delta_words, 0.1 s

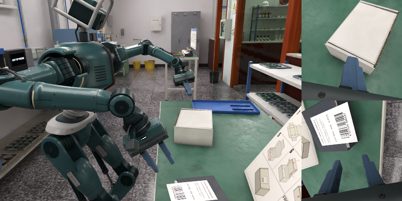R 26 351 550, 48 88 7, -87 48 -6, 38. L 198 323 1166, 23 65 -72, -97 21 -12, 0. Base. Camera 478, -1 30 96, 100 2 0

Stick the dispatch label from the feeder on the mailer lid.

R left 12 down 2 near 53 ccw 2 tipright 4 L right 2 up 1 near 1 tipaway 3 cw 6 open 1 B500500500
